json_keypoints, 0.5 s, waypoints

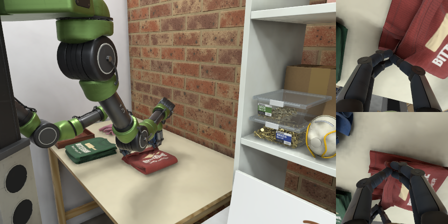R 661 -255 52, 0 0 -100, -38 -92 0, 0, tips 0 -8 145, 12 5 147, -12 4 147. L 540 -139 53, 0 0 -100, -34 -94 0, 0, tips 0 4 145, 12 -7 146, -12 -4 146. Base. Camera -552 -565 587, 95 18 -27, 19 -98 0
{"right": {"points": [660.9, -255.3, 172.4, 664.6, -246.0, 52.4, 657.0, -264.5, 52.4], "thumb": [0.0, -7.7, 144.8], "index": [11.5, 4.8, 146.8], "middle": [-11.5, 4.3, 146.7]}, "left": {"points": [540.1, -139.0, 172.7, 536.9, -148.7, 52.7, 543.6, -129.9, 52.6], "thumb": [0.0, 4.2, 145.0], "index": [11.5, -6.7, 146.3], "middle": [-11.5, -4.3, 145.8]}, "base": [0.0, 0.0, 0.000]}

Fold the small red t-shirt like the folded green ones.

{"right": {"points": [666.0, -248.5, 160.4, 670.2, -238.9, 40.4, 662.6, -257.4, 40.4], "thumb": [0.0, 21.6, 125.7], "index": [11.5, -19.2, 132.4], "middle": [-11.5, -20.5, 132.0]}, "left": {"points": [546.5, -130.4, 160.8, 543.8, -140.1, 40.8, 550.5, -121.3, 40.8], "thumb": [0.0, -24.3, 125.0], "index": [11.5, 17.6, 132.9], "middle": [-11.5, 18.5, 132.7]}}
